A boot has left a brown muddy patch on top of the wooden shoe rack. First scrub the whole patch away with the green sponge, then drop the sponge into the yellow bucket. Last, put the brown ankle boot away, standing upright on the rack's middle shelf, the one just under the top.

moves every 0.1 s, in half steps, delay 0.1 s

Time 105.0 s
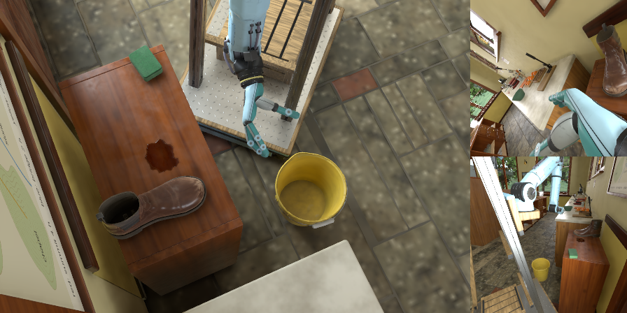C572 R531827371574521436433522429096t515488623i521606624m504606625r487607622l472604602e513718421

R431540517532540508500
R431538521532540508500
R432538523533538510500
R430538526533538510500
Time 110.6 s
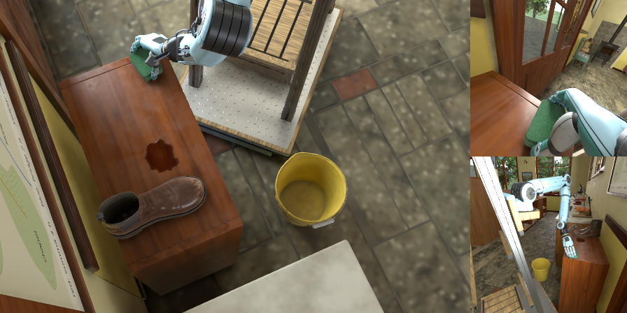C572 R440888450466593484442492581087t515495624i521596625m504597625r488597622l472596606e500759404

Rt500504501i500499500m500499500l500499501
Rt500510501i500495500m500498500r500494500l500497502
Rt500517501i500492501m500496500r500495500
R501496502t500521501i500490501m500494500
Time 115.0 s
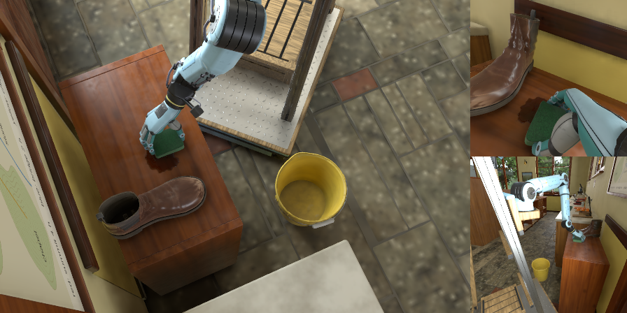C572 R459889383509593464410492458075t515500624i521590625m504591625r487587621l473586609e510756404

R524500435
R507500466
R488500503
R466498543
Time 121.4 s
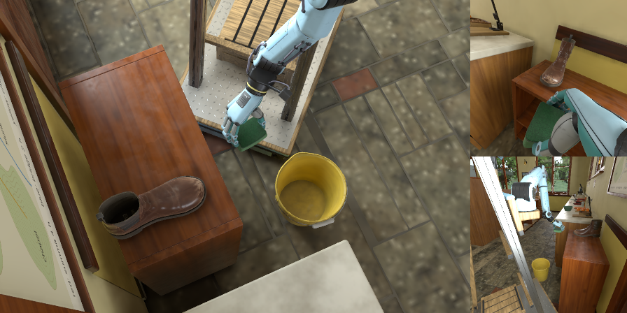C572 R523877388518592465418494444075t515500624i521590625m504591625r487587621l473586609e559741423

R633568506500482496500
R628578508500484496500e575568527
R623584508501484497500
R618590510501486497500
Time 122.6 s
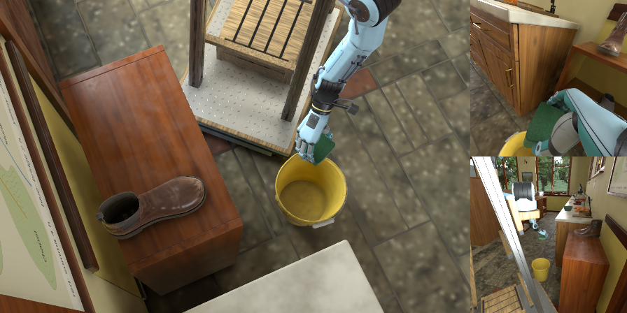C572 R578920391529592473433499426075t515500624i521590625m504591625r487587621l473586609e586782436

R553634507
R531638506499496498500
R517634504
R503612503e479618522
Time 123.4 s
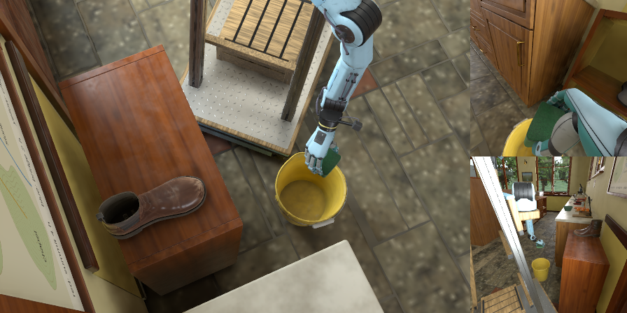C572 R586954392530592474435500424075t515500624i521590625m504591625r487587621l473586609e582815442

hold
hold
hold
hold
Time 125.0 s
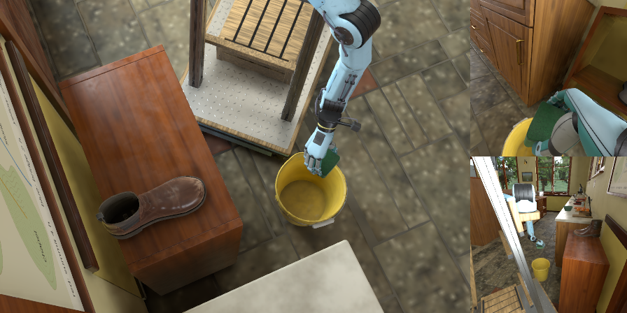C572 R586955392530592474435500424075t515500624i521590625m504591625r487587621l473586609e583815441

Re509496492
Re510496489
Re510498489
Re510496489
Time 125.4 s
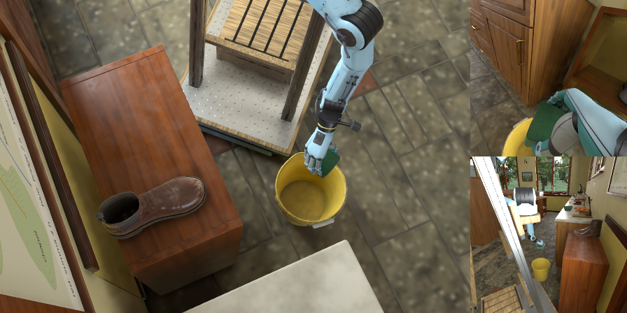C572 R586955392530592474435500424075t515500624i521590625m504591625r487587621l473586609e585815440

Re510496489
Re510496489
Re510498489
Re509496490
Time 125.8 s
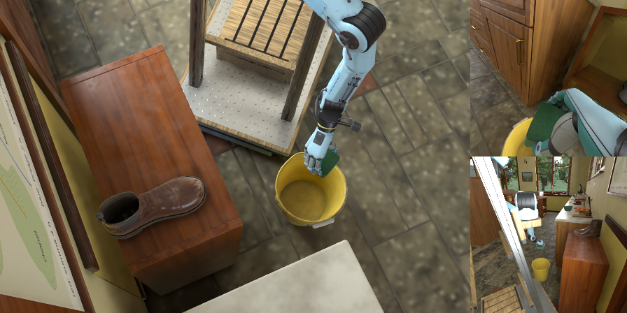C572 R586955392530592474435500424075t515500624i521590625m504591625r487587621l473586609e586814438

Re507496491
Re505498491
Re505498491
Re505498491
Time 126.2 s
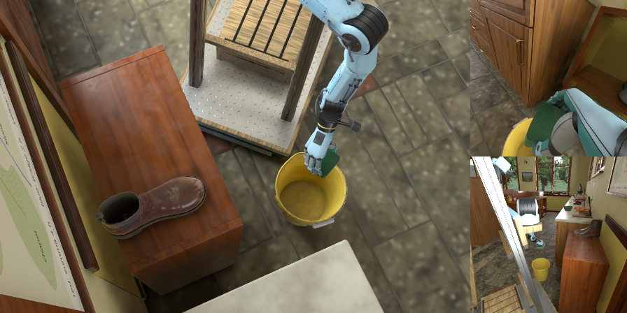C572 R586955392530592474435500424075t515500624i521590625m504591625r487587621l473586609e587814436

Re503498492
Re504498494
Re502498495
Re502498495
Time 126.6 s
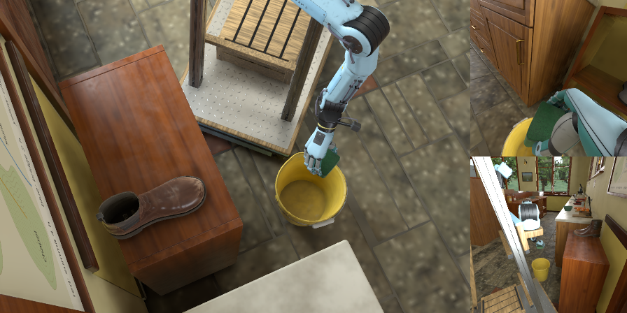C572 R586955392530592474435500424075t515500624i521590625m504591625r487587621l473586609e588814435

Re500500496
Re500498500
Re497498499
Re498500501
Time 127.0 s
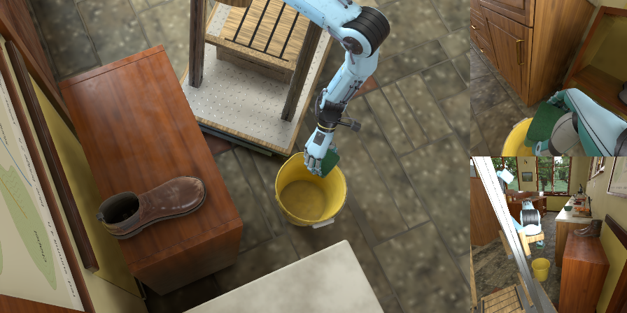C572 R586955392530592474435500424075t515500624i521590625m504591625r487587621l473586609e588814435

Re498500501
Re496500502
Re494498502
Re494500502
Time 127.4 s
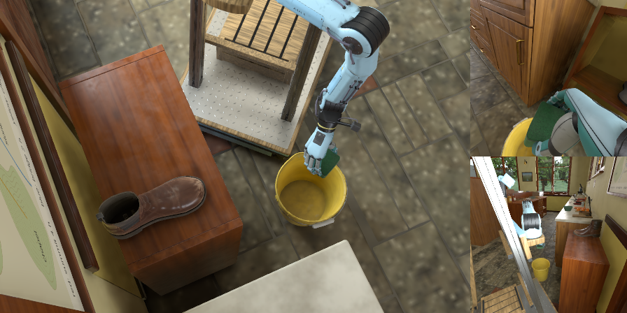C572 R586955392530592474435500424075t515500624i521590625m504591625r487587621l473586609e587814435

Re493500505
Re495500504
Re495500504
Re494500502
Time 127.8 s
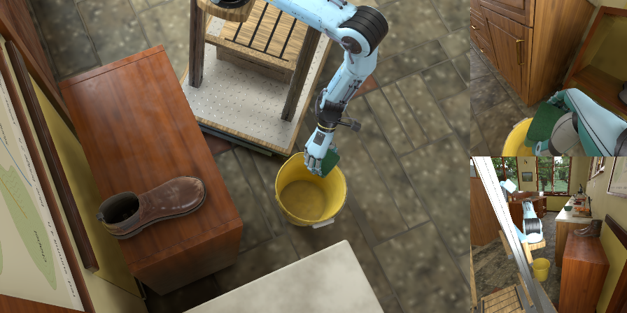C572 R586955392530592474435500424075t515500624i521590625m504591625r487587621l473586609e587814436

R498500501e494502502
hold
Re496502502
hold
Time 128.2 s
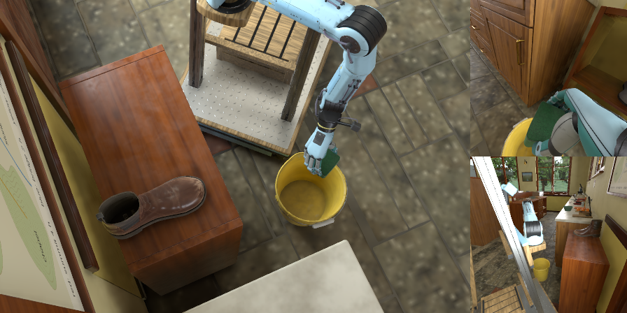C572 R586955392530592474435500424075t515500624i521590625m504591625r487587621l473586609e586814436

Re498502501
hold
hold
hold
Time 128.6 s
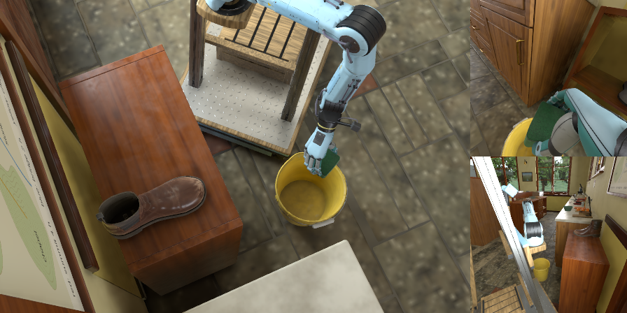C572 R586955392530592474435500424075t515500624i521590625m504591625r487587621l473586609e586814436

R501504502
R499520503
R499542503
R498572501
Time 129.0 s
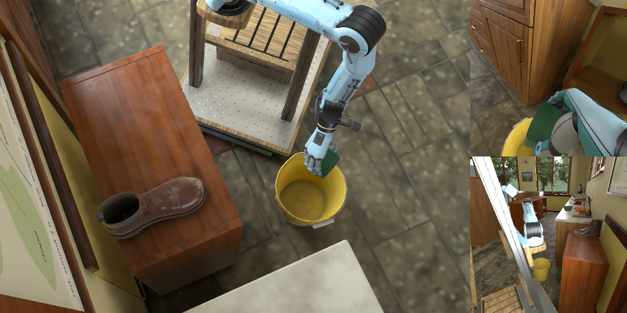C572 R586956392530592474435500424075t515500624i521590625m504591625r487587621l473586609e586817436

R500598500
R500618500
R500628500
R498632501e507634497
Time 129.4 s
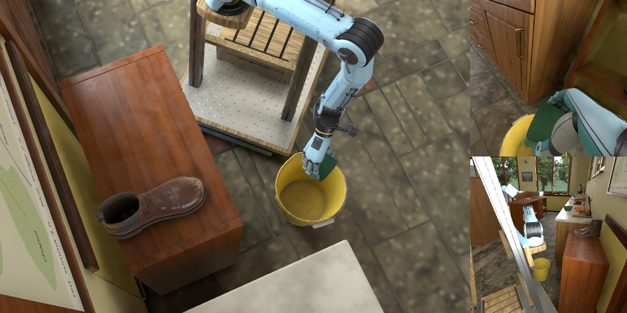C572 R586971392530592474435500424075t515500624i521590625m504591625r487587621l473586609e587833433

R498634501e503634501
R498634501e499636507
R498632501
R498628501
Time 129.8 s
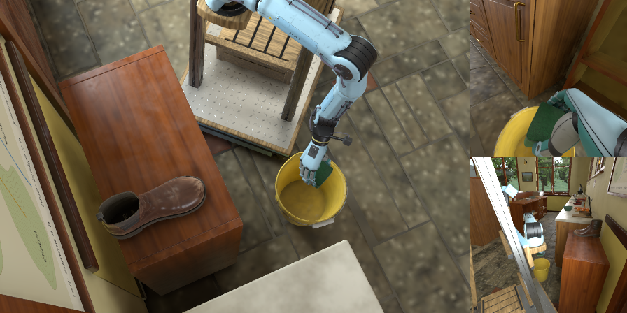C572 R586992392530592474435500424075t515500624i521590625m504591625r487587621l473586609e588854433

R499618503
R499598503
R499574503t500505501
R498544501t500501501i500503500m500503500r500503501l500505499
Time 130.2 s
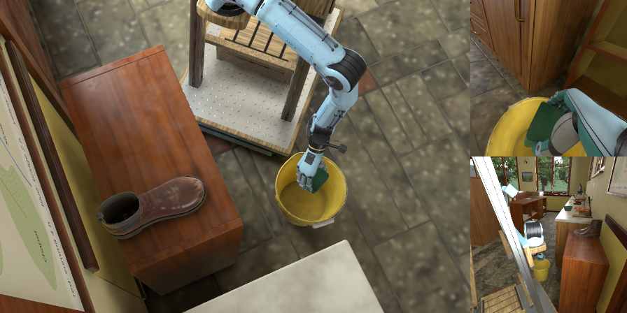C572 R586999392530592474435500424075t515500624i521590625m504591625r487587621l473586609e585871435

Rt500494501i500508501m500510501r500509501l500510497
R500506500t499490499i500514499m500514500r500518500l499517493
Rt499491498i500510499m500512499r500516499
Rt500493498i500507498m500507499r501511499
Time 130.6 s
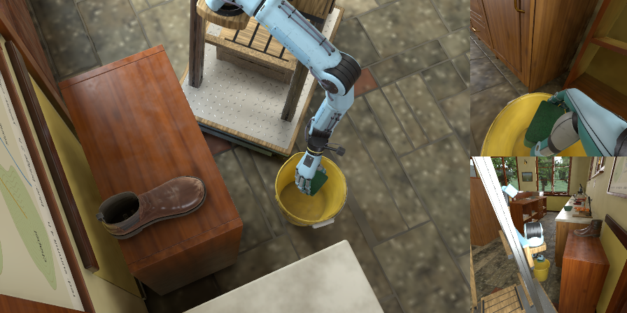C572 R586999392530592474435500424095t515491624i521601625m504602626r487600622l472599605e584874435

Rt500497499
Rr500501500
Rt500501500r500499500
hold
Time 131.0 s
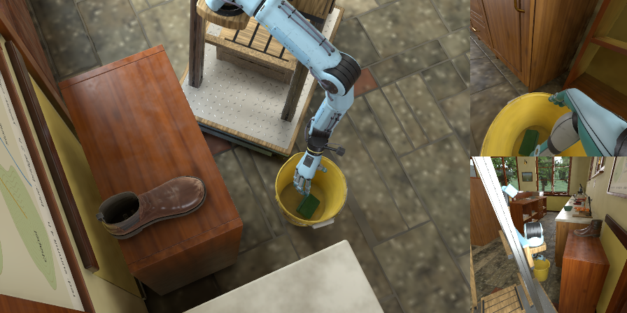C572 R586999392530592474435500424096t515487623i521604625m504607625r488608621l472604602e584874435

hold
hold
R500498500
hold
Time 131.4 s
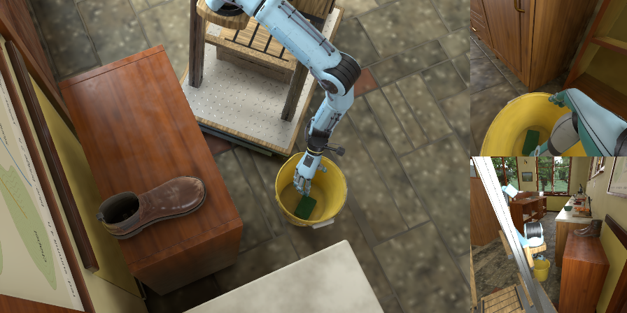C572 R586999392530592474435500424096t515487623i521604625m504607625r488607621l472604602e584874435

hold
hold
hold
hold
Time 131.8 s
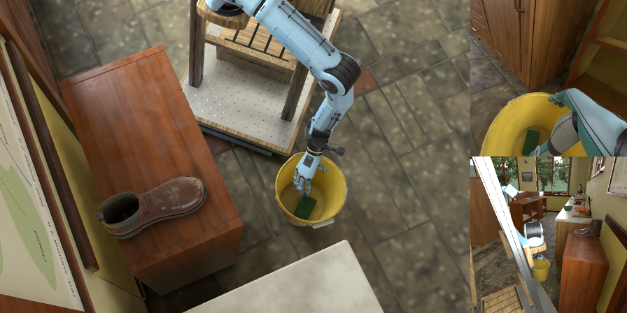C572 R586999392530592474435500424096t515487623i521604625m504607625r488607621l472604602e584874435

hold
hold
hold
hold
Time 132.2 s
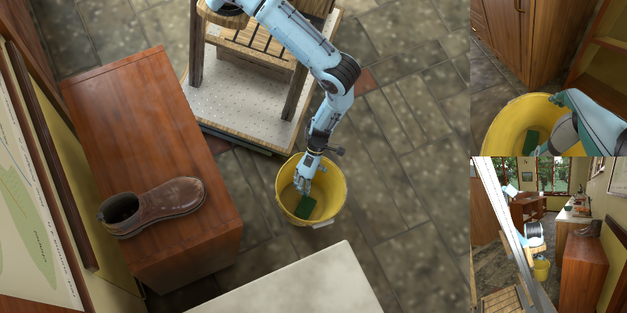C572 R586999392530592474435500424096t515487623i521604625m504607625r488607621l472604602e584874435

hold
hold
hold
hold
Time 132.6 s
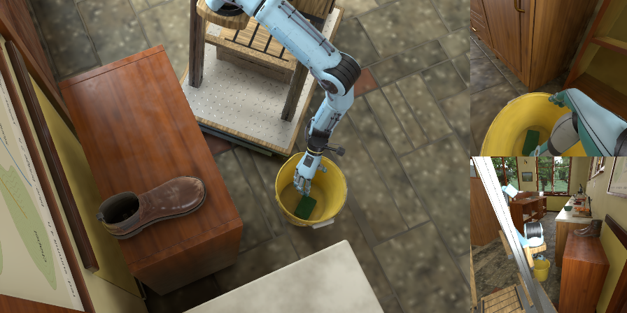C572 R586999392530592474435500424096t515487623i521604625m504607625r488607621l472604602e584874435

hold
hold
hold
hold
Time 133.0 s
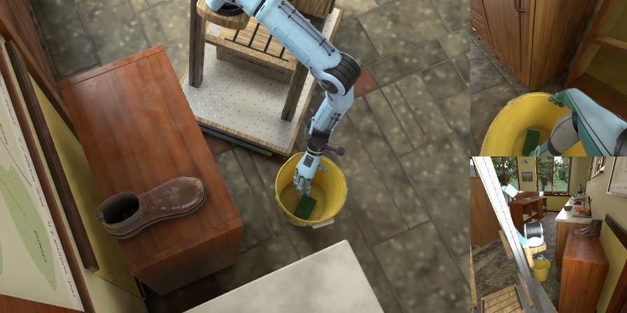C572 R586999392530592474435500424096t515487623i521604625m504607625r488607621l472604602e584874435

hold
hold
hold
hold
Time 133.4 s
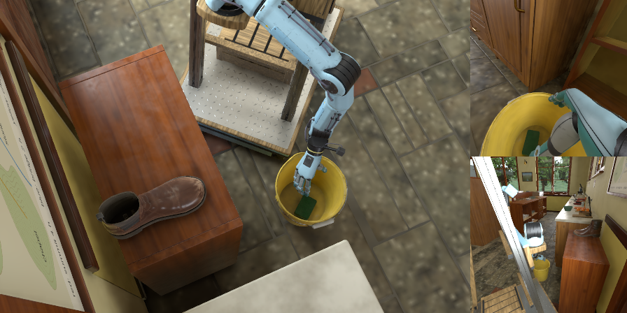C572 R586999392530592474435500424096t515487623i521604625m504607625r488607621l472604602e584874435

hold
hold
hold
hold
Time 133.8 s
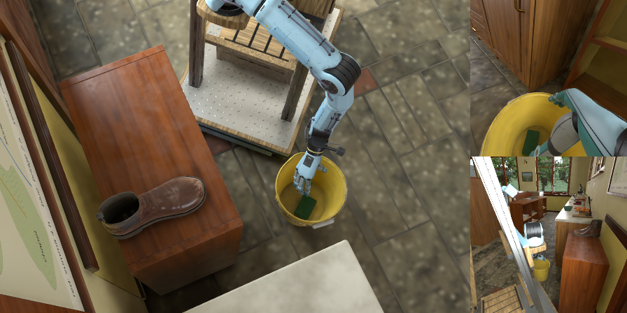C572 R586999392530592474435500424096t515487623i521605625m504607625r488607621l472604602e584874435

hold
hold
hold
hold
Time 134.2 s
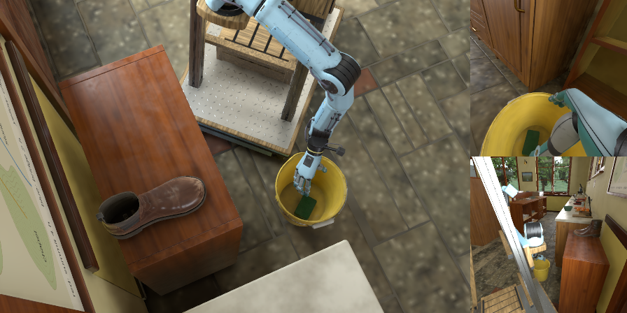C572 R586999392530592474435500424096t515487623i521605625m504607625r488607621l472604602e584874435

hold
hold
hold
hold
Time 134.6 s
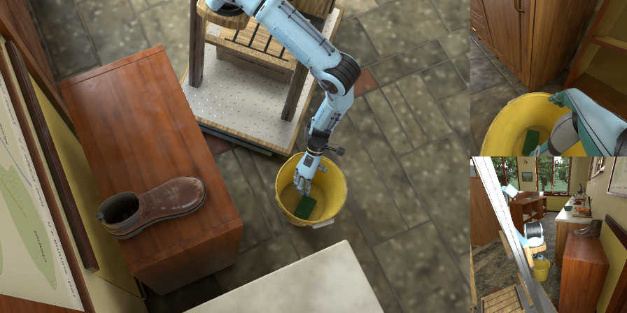C572 R586999392530592474435500424096t515487623i521605625m504607625r488607621l472604602e584874435

hold
hold
hold
R490474498500502500500
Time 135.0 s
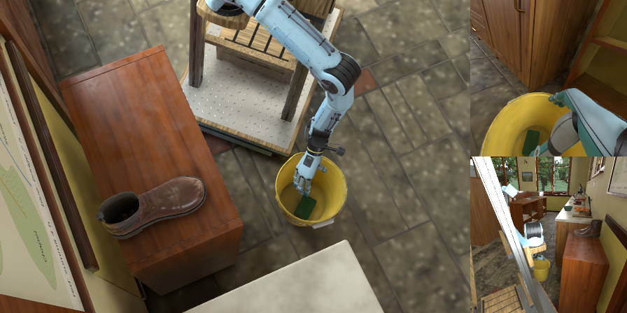C572 R586999392530592474435500424096t515487623i521605625m504607625r488607621l472604602e584874435

R482448493499506498500e508452488
R468412486498512496500e510416478
R459386481496516495500
R449368478496518495500
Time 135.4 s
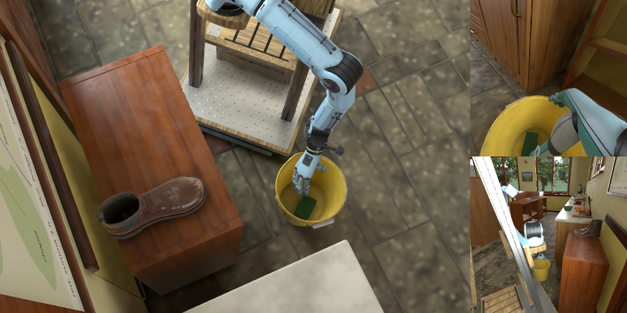C572 R583999391530591473433500426096t515487623i521605625m504607625r488607621l472604602e585864432

R447358477496520495500
R444356476496520495500
R444354476496520495500e483362475
R444354476494520496500
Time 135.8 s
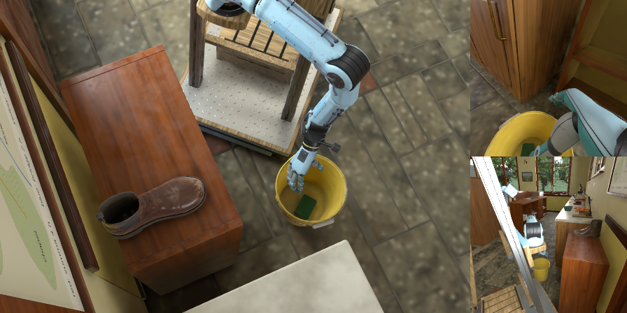C572 R575985387530590467425501433096t515487623i521605625m504607625r488607621l472604602e583843427

R444354476494522496500
R443354479492524497500
R441354480492526497500
R441354480492528497500
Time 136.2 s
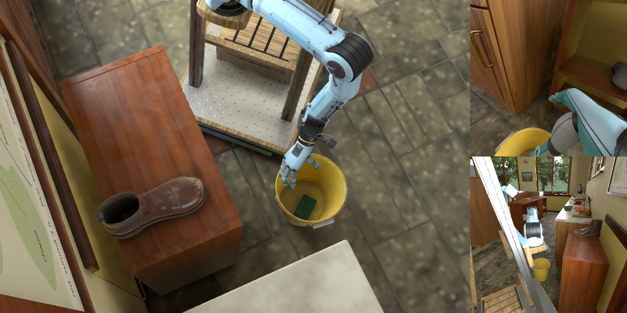C572 R566963383527588461418500443096t515487623i521605625m504607625r488607621l472604602e579822425

R442354482490528498500e463368516
R440354482488530498500e463372525
R441354484488532498500e461376532
R441356484487534499500
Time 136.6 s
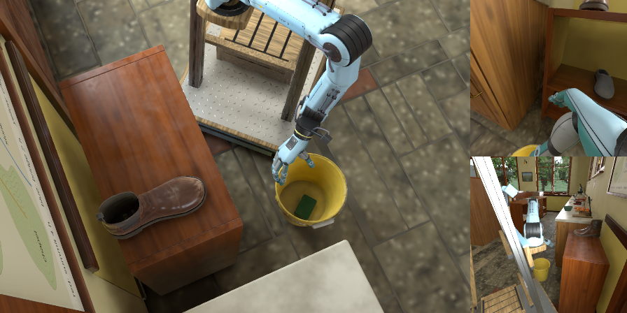C572 R557940380522585453410499456096t515487623i521605625m504607625r488607621l472604602e573802428

R441356484487536499500
R440358487485538500500
R440356487485540500500
R440356487483542501500
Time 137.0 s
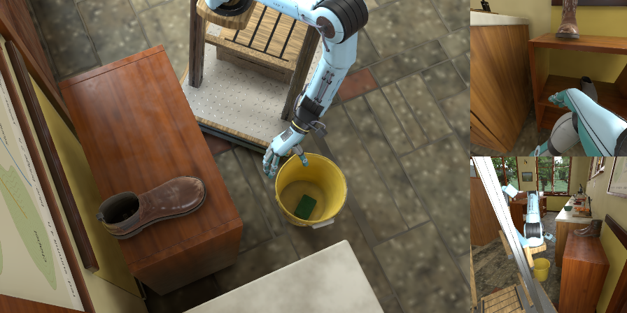C572 R547918377513582443404497474096t515487623i521605625m504607625r488607621l472604602e565784434

R438358488483542501500
R437360486483544501500
R433362485483544501500
R426366480484546503500e439430540
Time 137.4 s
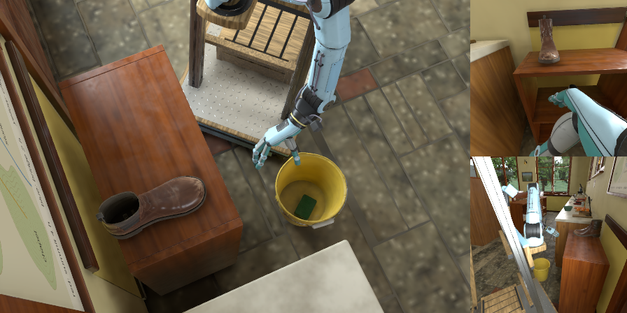C572 R537896374498576435400495496096t515487623i521605625m504607625r488607621l472604602e555769441

R420372476482546503500
R411382471482546503500
R402392466480546504500
R390404458481548506500
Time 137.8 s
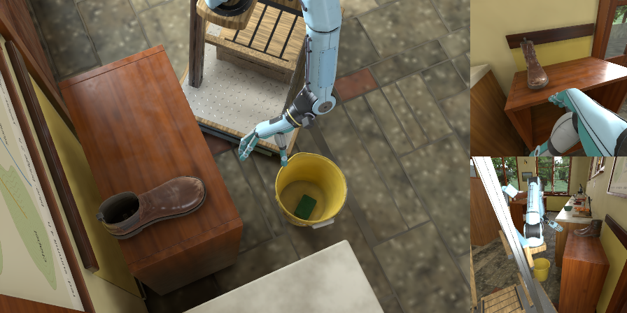C572 R524876370481570431402494521096t515487623i521605625m504607625r488607621l472604602e546761445

R384416452481548506500
R377430446482548508500
R371444444482548508500
R367458440482546508500
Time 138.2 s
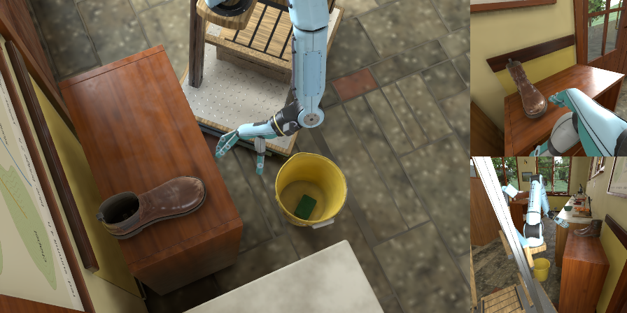C572 R505863363461562432411494546096t515487623i521605625m504607625r488607621l472604602e539760441

R365470439482544508500
R363476435482544510500e477546427
R363480435482544510500e476554423
R366482436482542510500
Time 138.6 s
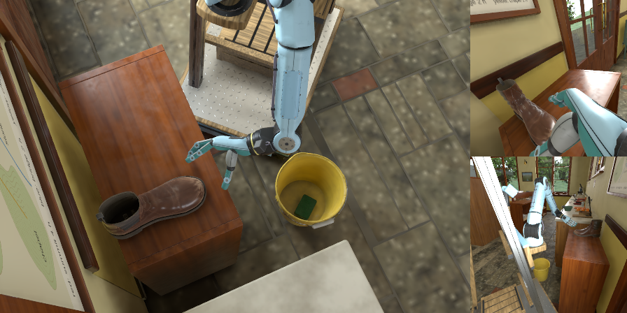C572 R484858353443554438425496566096t515487623i521605625m504607625r488607621l472604602e535766431

R372484440482540510500
R394486450485532506500
R416488462489524505500
R448492476493514503500
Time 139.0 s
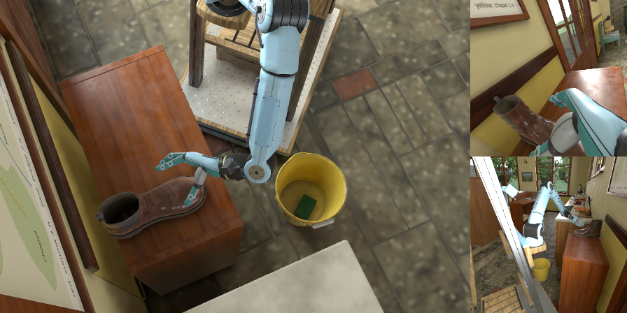C572 R464856344428546448441499580096t515487623i521605625m504607625r488607621l472604602e530774420

hold
hold
hold
hold
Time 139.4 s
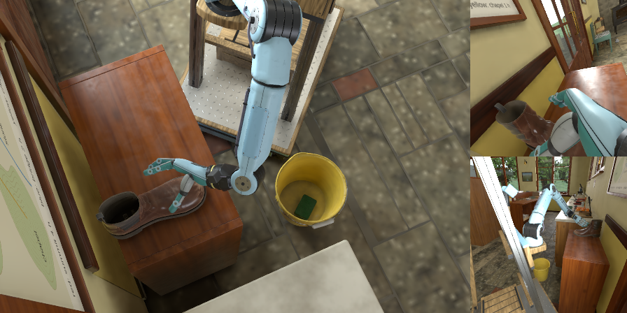C572 R459856342426544450444500583096t515487623i521605625m504607625r488607621l472604602e528776418

hold
hold
hold
R501496502
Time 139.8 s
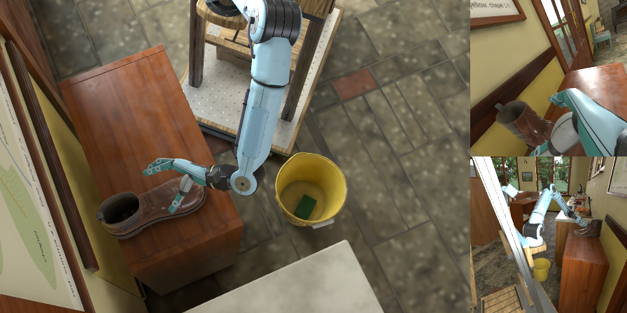C572 R459856342426544450444500583096t515487623i521605625m504607625r488607621l472604602e528776418

R502496504
hold
hold
hold
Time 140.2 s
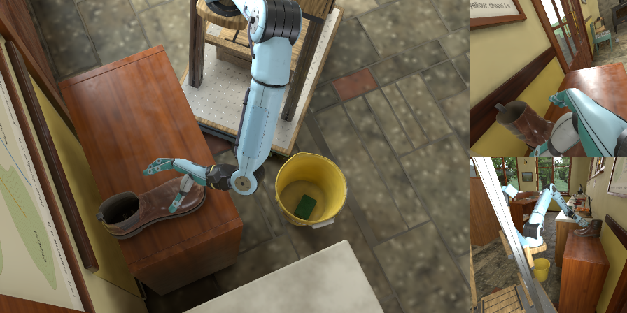C572 R459855342426544450444500583096t515487623i521605625m504607625r488607621l472604602e528776418

R501498502
hold
hold
hold
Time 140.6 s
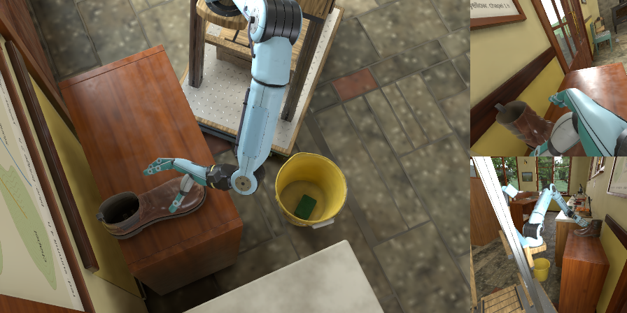C572 R459855342426544450444500583096t515487623i521605625m504607625r488607621l472604602e528776418

hold
hold
hold
hold
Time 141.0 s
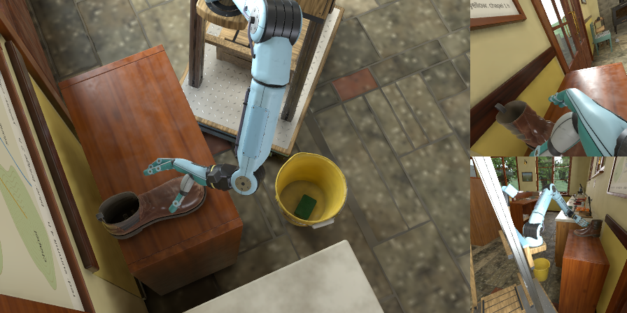C572 R459855342426544450444500583096t515487623i521605625m504607625r488607621l472604602e528776418

hold
hold
hold
hold
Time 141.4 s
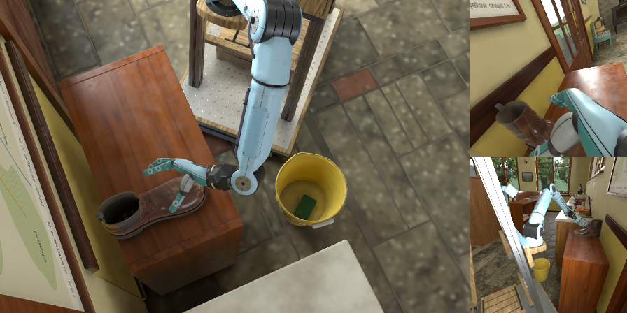C572 R459855342426544450444500583096t515487623i521605625m504607625r488607621l472604602e528776418

hold
hold
hold
hold
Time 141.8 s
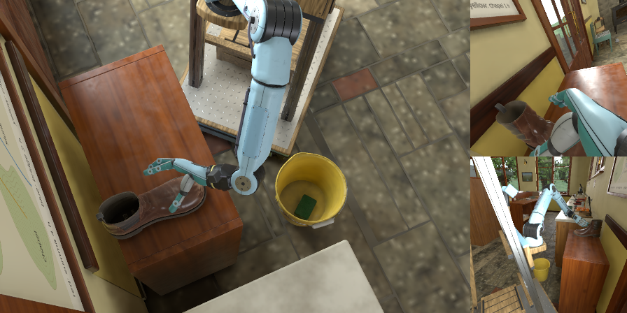C572 R459855342426544450444500583096t515487623i521605625m504607625r488607621l472604602e528776418

hold
hold
hold
hold
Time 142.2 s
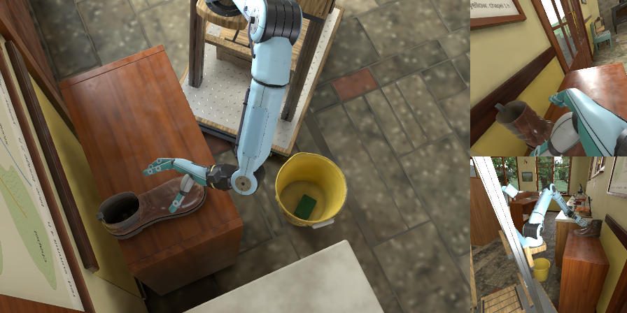C572 R459855342426544450444500583096t515487623i521605625m504607625r488607621l472604602e528776418

hold
hold
hold
hold
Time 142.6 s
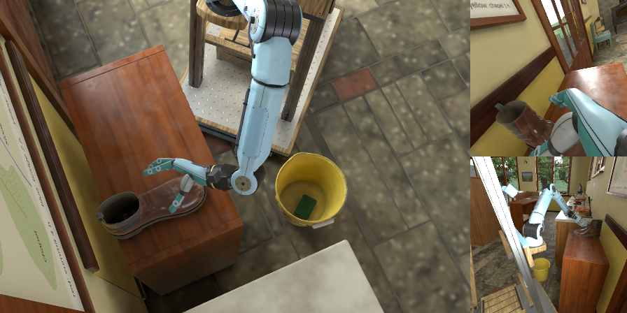C572 R459855342426544450444500583096t515487623i521605625m504607625r488607621l472604602e528776418

hold
hold
hold
hold
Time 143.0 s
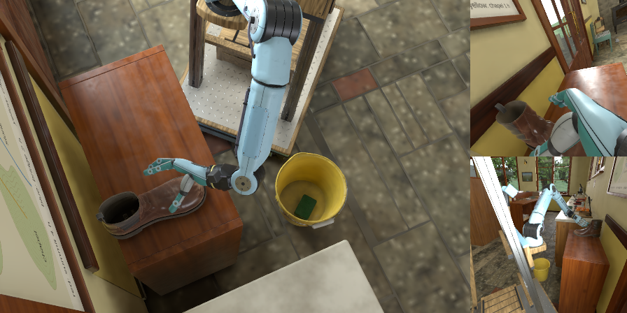C572 R459855342426544450444500583096t515487623i521605625m504607625r488607621l472604602e528776418

hold
hold
hold
R484508494500502500500
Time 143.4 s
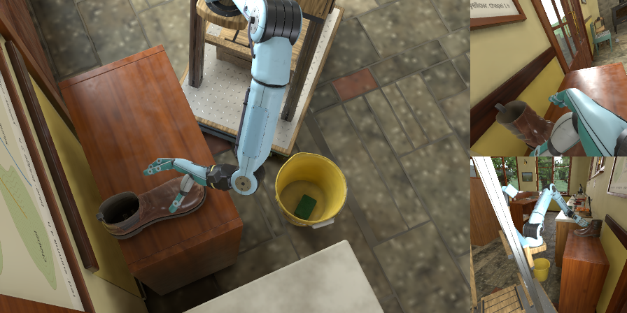C572 R459855342426544450444500583096t515487623i521605625m504607625r488607621l472604602e528776418

R467520484
R447532473
R437534466
R433532466
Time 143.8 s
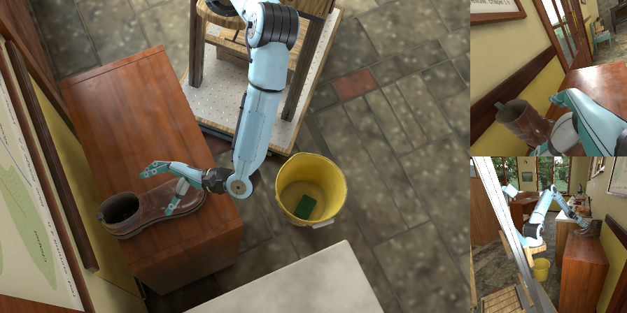C572 R454859340425544451445500584096t515487623i521605625m504607625r488607621l472604602e525781414

R436524467
R442518471
R445512474
R450510474e477528477
